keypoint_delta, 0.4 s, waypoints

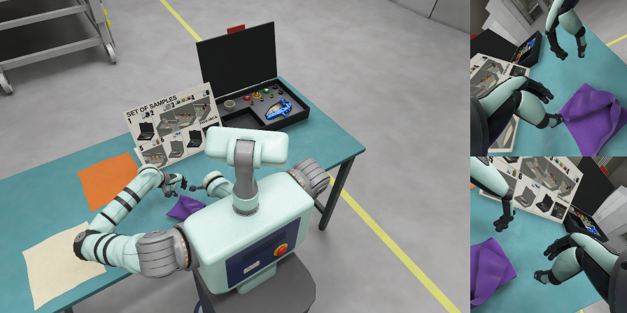R -103 1069 772, -17 98 2, 10 0 99, 33, tips 13 16 104, 18 62 106, 4 62 106. L -226 1077 772, 8 100 -5, -55 0 -83, 33, tips 13 -17 104, 18 -62 105, 3 -63 105. Base. Camera 1180, 0 75 66, 100 0 0

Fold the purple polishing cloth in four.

R482533494497499514501498498t500504499i500495499m500497499 L498528525513500499511499484t500495500i500503500m500502500 B500500500
